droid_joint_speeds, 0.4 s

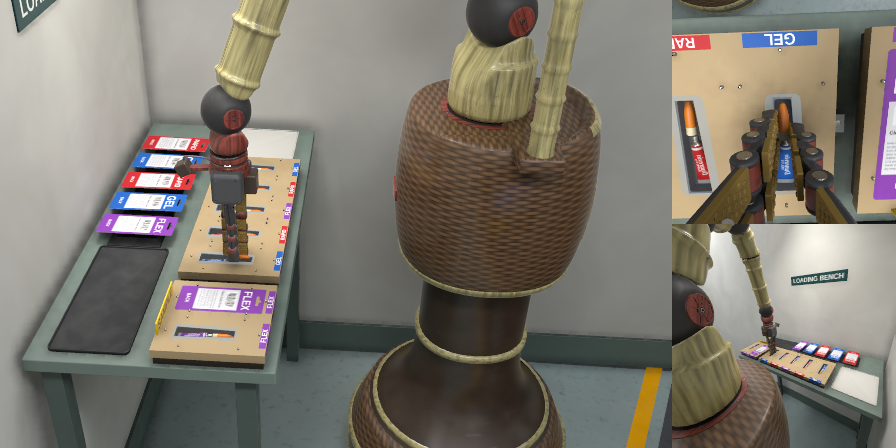R joints -26 29 33 95 0 23 -152, 507 230 52, -1 0 -100, 4 100 0, 9. Torso joints 237. Camera 339 1397 871, -1 -84 -54, -100 -1 3

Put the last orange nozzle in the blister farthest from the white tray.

[0.00, -0.01, 0.01, 0.01, -0.02, -0.03, 0.03, 0.88, 0.000]
